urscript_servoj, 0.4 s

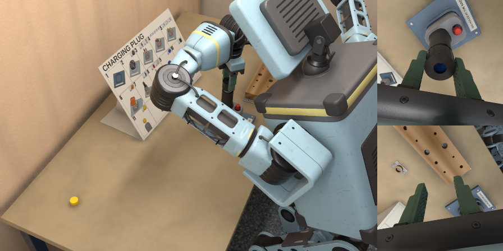R joints 143 57 -86 121 -66 104 -10, 395 -256 227, 0 -1 -100, -97 23 0, 40. L joints 139 15 -88 106 -69 91 151, 394 0 188, 0 0 -100, -85 53 0, 39. Torso joints 384. Base. Camera -183 931 1091, 44 -55 -71, -78 -63 0
servoj([2.4877, 0.9984, -1.4972, 2.1077, -1.1495, 1.8179, -0.1678]) # right
rq_move(162) # right
servoj([2.4211, 0.2566, -1.5349, 1.8577, -1.2129, 1.5940, 2.6268]) # left
rq_move(165) # left
set_torso([0.384])
set_base([0.000, 0.000, 0.0000])

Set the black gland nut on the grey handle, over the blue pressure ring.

servoj([2.4866, 0.9980, -1.4978, 2.1074, -1.1504, 1.8174, -0.1682]) # right
servoj([2.4150, 0.2551, -1.5364, 1.8576, -1.2178, 1.5937, 2.5623]) # left
rq_move(255) # left
set_base([0.000, 0.000, 0.0001])
